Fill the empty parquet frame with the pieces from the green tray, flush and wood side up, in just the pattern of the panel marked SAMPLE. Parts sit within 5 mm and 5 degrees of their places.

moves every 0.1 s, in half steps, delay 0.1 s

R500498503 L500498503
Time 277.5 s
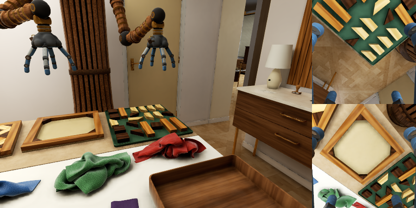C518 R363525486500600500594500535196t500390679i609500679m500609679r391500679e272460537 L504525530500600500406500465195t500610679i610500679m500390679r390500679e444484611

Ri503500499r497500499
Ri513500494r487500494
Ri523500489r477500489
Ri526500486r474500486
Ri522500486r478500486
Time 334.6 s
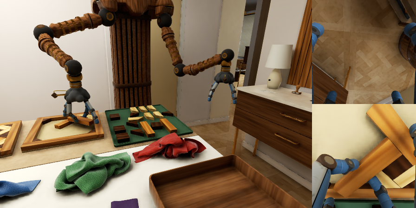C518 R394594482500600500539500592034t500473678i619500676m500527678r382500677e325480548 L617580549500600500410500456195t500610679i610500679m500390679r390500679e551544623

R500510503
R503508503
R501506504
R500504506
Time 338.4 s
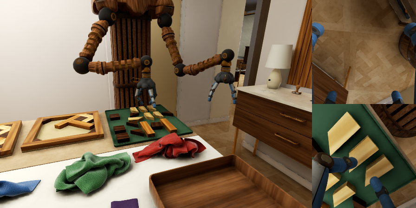C518 R486592551499600500592501540044t500468678i646500658m500531678r354500658e381527542 L617580549500600500410500456195t500610679i610500679m500390679r390500679e551544623

R531514525
R518514514500502497500
R505508506500502497500
R500502503
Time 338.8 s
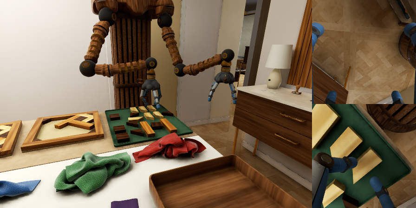C518 R493595556500600500593500536044t500468678i646500658m500531678r354500658e389532545 L617580549500600500410500457195t500610679i610500679m500390679r390500679e551544623

R499500501500500500500
hold
hold
R499506501
R500514503
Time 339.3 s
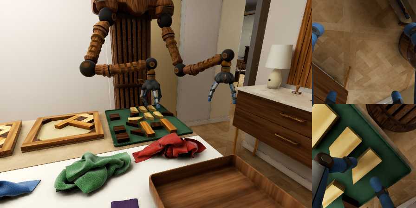C518 R493595556500600500594500535044t500468678i646500658m500531678r354500658e390533545 L617580549500600500410500456195t500610679i610500679m500390679r390500679e551544623

R499520501
R499522501
R499518501
R499512501
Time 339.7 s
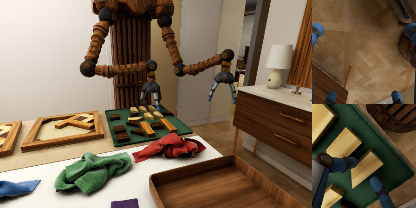C518 R493600556500600500593500536044t500468678i646500658m500531678r354500658e389533546 L617580549500600500410500456195t500610679i610500679m500390679r390500679e551544623

R499506501
hold
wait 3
R497500503
R496500501
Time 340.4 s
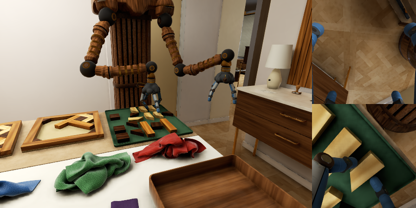C518 R493602556500600500593500535044t500468678i646500658m500531678r354500658e389533546 L617580549500600500410500456195t500610679i610500679m500390679r390500679e551544623

hold
hold
hold
Rt500504500m500496500
hold
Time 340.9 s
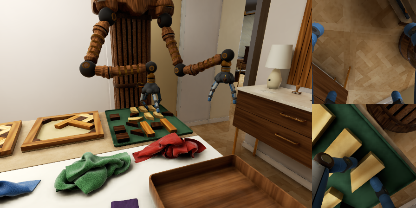C518 R492602556500600500593500535044t500468678i646500658m500531678r354500658e389533546 L617580549500600500410500456195t500610679i610500679m500390679r390500679e551544623

Rt500504500
Rt500501500m500499500
Rt500504498i498500501m500493497r503500502
Rt500509496i495500505m500487494r507500506
Rt500511494i492500506m500483491r508500506
Ri492500506m500485492r508500506
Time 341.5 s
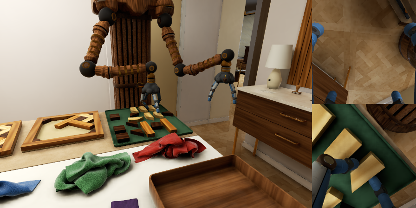C518 R492602556500600500593500535036t500472678i644500659m500527678r357500660e389533546 L617580549500600500410500456195t500610679i610500679m500390679r390500679e551544623

R499494501t500511495i492500506m500484493r508500506
R499486501i492500506r508500505
R499476501i492500505r508500505
R499466501i492500505m500484492r508500505
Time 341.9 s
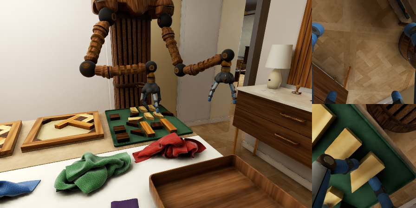C518 R492600556500600500594500535034t500473678i634500667m500527678r366500667e389533546 L617580549500600500410500456195t500610679i610500679m500390679r390500679e551544623

R494464500500502500500i492500505r508500505
R485470495500506500500i492500505r508500505
R468476489500514500500i491500505r509500504
R450480481500524500500i493500504r508500504
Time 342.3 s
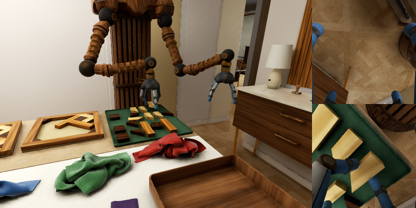C518 R491593555500600500594500533034t500473678i625500673m500527678r376500673e388532545 L617581549500600500410500456195t500610679i610500679m500390679r390500679e551544623

R429484473500534500500e433488510
R410490463500542500500i496500501r503500502e413472506
R397496459501548501500e404476525
R392498456501552501500
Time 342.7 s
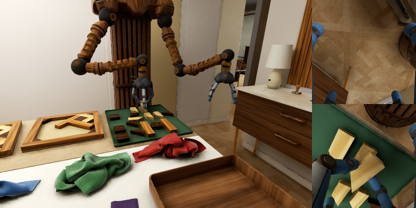C518 R476590549501600500600499509034t500473678i618500677m500527678r383500677e372529548 L617580549500600500410500456195t500610679i610500679m500390679r390500679e551544622

R392498456501552501500
R393498457500552503500
R393500457500552503500
R392500456501554501500
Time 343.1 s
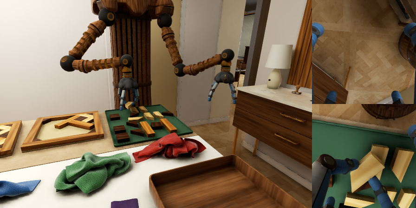C518 R452590539501600500595499468034t500473678i616500677m500527678r384500677e350526561 L617580549500600500410500456195t500610679i610500679m500390679r390500679e551544622

R393500457500552500500e429462544
R393498457499552501500e428442522
R392498456500552503500e434442523
R392498456501552501500e437436520
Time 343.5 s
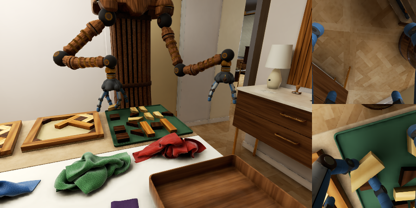C518 R428590528501600500574500433034t500473678i616500676m500527678r384500677e333518572 L617580549500600500410500456195t500610679i610500679m500390679r390500679e551544622

R393498457500552500500e442436520
R393498457499552501500e444422507
R391498458499552501500e448412499
R393496457500552500500e456420502
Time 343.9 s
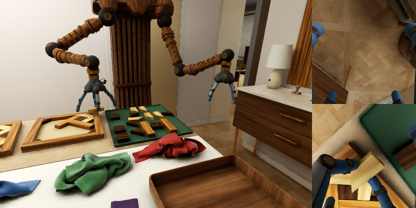C518 R403590518500600500541500409034t500473678i616500676m500527678r384500677e319502577 L617580549500600500410500456195t500610679i610500679m500390679r390500679e551544622

R393496457500552500500e464432505
R393496457500552500500e473448512
R396498460500550500500e478454509
R403500462499546501500e483458502
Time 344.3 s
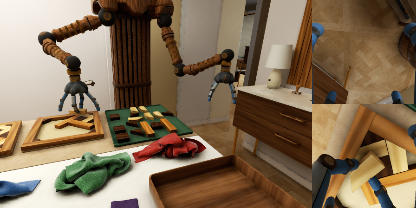C518 R379590508500600501500501400034t500473678i616500676m500527678r384500677e311487579 L617580549500600500410500456195t500610679i610500679m500390679r390500679e551544622

R415502466499540501500e491482505
R433506474499532501500e498504510
R454510482499522501500e501510507
R473512492499514501500e503508500
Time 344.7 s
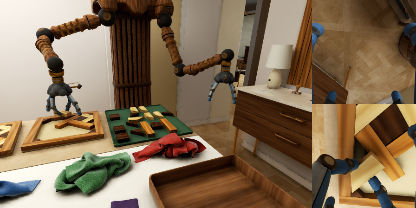C518 R360592500500600501469501405034t500473678i616500676m500527678r384500677e308482581 L617580549500600500410500456195t500610679i610500679m500390679r390500679e551544622

R489508497e503506497
R497502500
hold
hold
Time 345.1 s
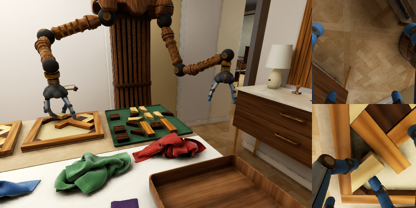C518 R356594498500600500463500407034t500473678i616500676m500527678r384500677e308483582 L617580549500600500410500456195t500610679i610500679m500390679r390500679e551544622

hold
hold
R503496503
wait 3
R501502501500502500500
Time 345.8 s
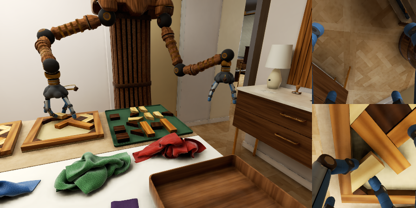C518 R356594498500600500463500407034t500473678i616500676m500527678r384500677e308483582 L617580549500600500410500456195t500610679i610500679m500390679r390500679e551544622

R501506501
R501510501
R500510503
R501508504
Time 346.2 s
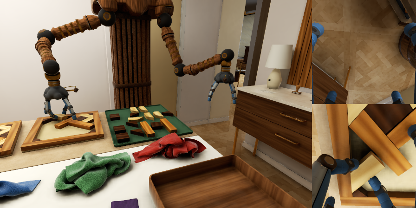C518 R357596498500600500462500407034t500473678i616500676m500527678r384500677e309485581 L617580549500600500410500456195t500610679i610500679m500390679r390500679e551544622

R503504506
R503502506
R503500506499502499500
hold
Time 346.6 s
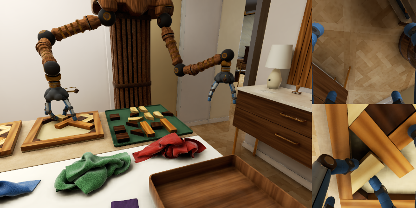C518 R357597498500600500462500407034t500473678i616500676m501526678r384500677e309486581 L617580549500600500410500456195t500610679i610500679m500390679r390500679e551544622

R503498503
hold
hold
Rt500509496m499489495
R500500503t500503499m500496499
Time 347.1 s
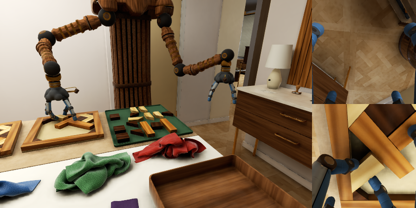C518 R357597498500600500462500408034t500473678i616500676m500526678r384500677e309486582 L617580549500600500410500456195t500610679i610500679m500390679r390500679e551544622

R500498503t500499500m500501500
R501494501t500499500
R501486501t500498499m500502499
R503480503t500498499m500502499
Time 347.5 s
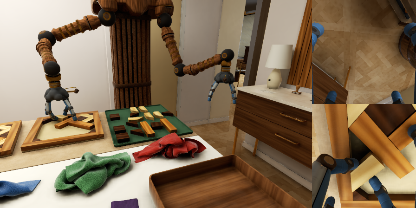C518 R357597498500600500462500408038t500471679i616500676m500528679r384500677e309486582 L617580549500600500410500456195t500610679i610500679m500390679r390500679e551544622

R510480502t500497500i502500499m500503500r498500499
R523480501i514500493r485500492
R543482499t500498501i521500489m500503501r481500489
R560486497i517500490r481500488e514504462
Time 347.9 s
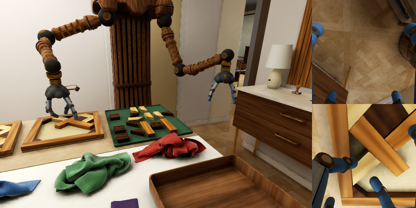C518 R359593498500600500461500408043t500469678i619500675m500531678r381500676e309485582 L617580549500600500410500456195t500610679i610500679m500390679r390500679e551544622

R579492495t500499500i516500489r484500489e522510450
R595494494t500499500i511500491r488500491e531520445
R605496493500502500500r491500493e538526441
R609498495i505500496e544528435
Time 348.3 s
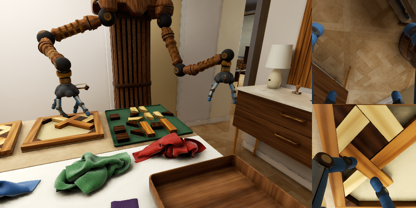C518 R376591497500600500461500408046t500467679i641500662m500532679r359500662e313487573 L617580549500600500410500456195t500610679i610500679m500390679r390500679e551544622

R609498495
R608498494
R608496494
R611498494e564526433
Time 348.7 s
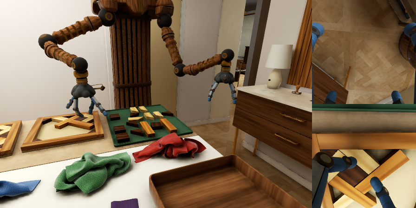C518 R401591495500600500460500408046t500467679i646500658m500533679r354500658e323494559 L617580549500600500410500456195t500610679i610500679m500390679r390500679e551544622

R611498494e568522432
R608498494e572524437
R608498494500502500500e575524440
R608498494e580522443
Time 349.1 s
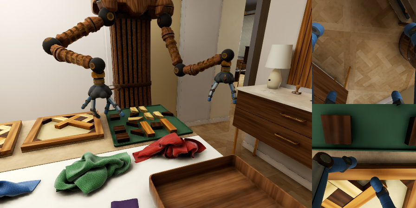C518 R425591493500600501460500408046t500467679i646500658m500533679r354500658e338499545 L617580549500600500410500456195t500610679i610500679m500390679r390500679e551544622

R608498494e582520447
R606498495e584518450
R602500493e584514456
R594502496e580512463
